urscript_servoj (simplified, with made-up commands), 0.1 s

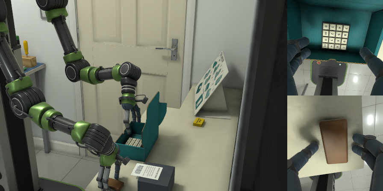R joints 16 24 66 40 -94 82, 606 -295 797, 3 -1 -100, -12 -99 0, 61, tips 0 -40 145, 12 39 146, -12 38 146. L joints -19 19 89 34 -84 111, 586 -8 887, 16 0 -99, 3 -100 0, 91, tips 0 55 145, 12 -54 147, -12 -53 146. Torso joints 645. Base. Camera 1027 -1195 1563, -29 88 -39, 95 32 1
right: servoj([0.2744, 0.4149, 1.1568, 0.6941, -1.6432, 1.4288])
right: rq_move(131)
right: set_thumb([0.000, -0.040, 0.145])
right: set_index([0.012, 0.039, 0.146])
right: set_middle([-0.012, 0.038, 0.146])
left: servoj([-0.3267, 0.3238, 1.5485, 0.6016, -1.4722, 1.9307])
left: rq_move(70)
left: set_thumb([0.000, 0.055, 0.145])
left: set_index([0.012, -0.054, 0.147])
left: set_middle([-0.012, -0.053, 0.146])
set_torso([0.645])
set_base([0.000, 0.000, 0.0000])

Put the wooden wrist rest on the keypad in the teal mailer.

right: servoj([0.2757, 0.4148, 1.1517, 0.6981, -1.6407, 1.4248])
right: rq_move(147)
right: set_thumb([0.000, -0.035, 0.145])
right: set_index([0.012, 0.035, 0.146])
right: set_middle([-0.012, 0.034, 0.146])
left: servoj([-0.3268, 0.3251, 1.5470, 0.6016, -1.4722, 1.9307])
left: rq_move(94)
left: set_thumb([0.000, 0.047, 0.145])
left: set_index([0.012, -0.046, 0.147])
left: set_middle([-0.012, -0.044, 0.146])
set_base([0.000, 0.000, -0.0002])
